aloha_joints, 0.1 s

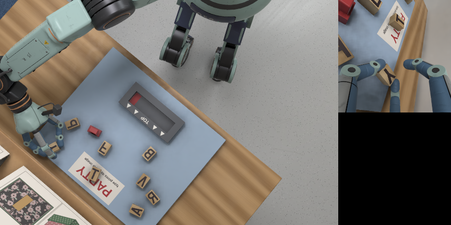R joints 43 54 62 -114 -75 120, 588 -291 47, 55 60 -58, 83 -36 42, 39, tips 0 -28 147, 23 13 146, -25 15 147. Torso joints 199. Base. Camera 533 34 1386, -11 -4 -99, -33 95 0
[0.742, 0.938, 1.074, -1.992, -1.303, 2.091, 0.28, 0.000, -0.028, 0.147, 0.023, 0.013, 0.146, -0.025, 0.015, 0.147, 0.199, 0.000, 0.000, 0.000]

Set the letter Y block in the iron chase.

[0.743, 0.912, 1.100, -1.992, -1.303, 2.091, 0.15, 0.000, -0.022, 0.145, 0.017, 0.010, 0.143, -0.018, 0.010, 0.144, 0.199, 0.000, 0.000, 0.000]
